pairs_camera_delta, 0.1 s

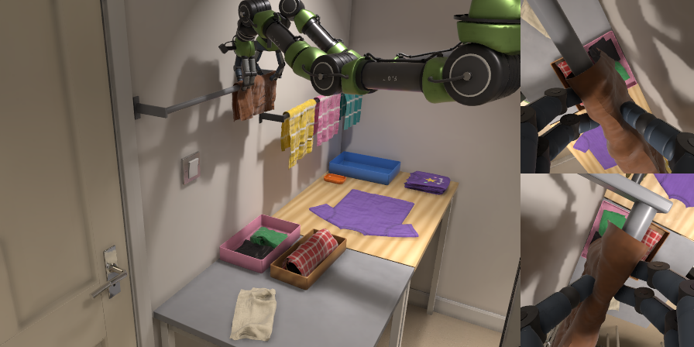R 27 -334 1672, -3 92 38, 100 3 0, 20, tips 0 -19 144, 12 25 147, -12 12 144. L -53 -284 1544, -3 92 38, -45 -35 82, 22, tips 0 20 145, 12 -26 148, -12 -12 144. Base. Camera 951, 1 -93 -37

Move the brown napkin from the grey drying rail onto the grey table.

R: position x=+1 y=-2 z=-1 rotation rx=+0.0 ry=-0.7 rz=-0.3 grip=-15 thumb thumb_x=+0 thumb_y=+18 thumb_z=-7 index index_x=+0 index_y=-21 index_z=-7 middle middle_x=+0 middle_y=-8 middle_z=-3 | L: position x=+1 y=-2 z=-1 rotation rx=+0.0 ry=+0.6 rz=+0.4 grip=-15 thumb thumb_x=+0 thumb_y=-19 thumb_z=-8 index index_x=+0 index_y=+22 index_z=-7 middle middle_x=+0 middle_y=+7 middle_z=-3
